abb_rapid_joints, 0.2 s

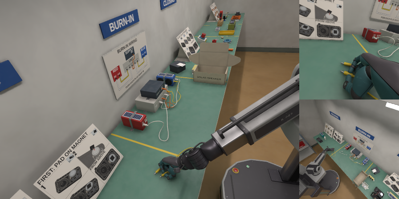R joints -29 65 79 -49 -37 114, 646 255 -4, 33 35 -88, 74 -67 0, 0, tips 18 37 104, 21 56 103, 7 32 76, -9 31 71, -16 30 60. Torso joints 702. Base. Camera 494 674 785, 29 -76 -58, -96 -25 -15
MoveAbsJ [-29.4,64.8,79.4,-48.7,-37.0,114.3], vmax, fine, tool0;
g_MoveTo 0.0;
Set_thumb [18.2,37.4,103.7];
Set_index [20.6,56.1,102.9];
Set_middle [6.6,32.1,76.2];
Set_ring [-8.7,30.6,71.4];
Set_little [-15.7,30.1,60.2];
Set_torso [701.8];
Set_base [0.0,0.0,0.0];

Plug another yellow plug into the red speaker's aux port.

MoveAbsJ [-29.4,65.6,75.9,-48.0,-37.5,113.6], vmax, fine, tool0;
Set_thumb [19.3,48.8,97.2];
Set_index [21.7,45.6,96.4];
Set_middle [6.6,31.6,72.2];
Set_ring [-8.7,29.6,67.4];
Set_little [-16.0,30.1,58.8];
Set_base [0.0,0.1,0.0];
